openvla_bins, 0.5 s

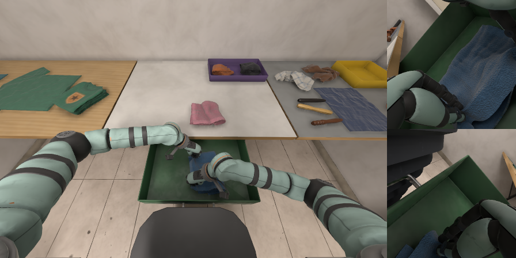R 4 233 554, 0 58 81, -100 -1 1, 0, tips 13 28 105, 18 41 105, 3 41 107. L 5 131 627, 0 58 81, -100 -1 1, 0, tips 14 -35 105, 18 -46 106, 3 -38 102. Base. Head 0 45. Camera 1328, 0 -58 -81

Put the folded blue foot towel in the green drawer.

123 131 143 128 128 128 0 128 128 128 128 128 128 128 128 128 123 136 139 128 128 128 0 128 128 128 128 128 128 128 128 128 128 128 128 128 128
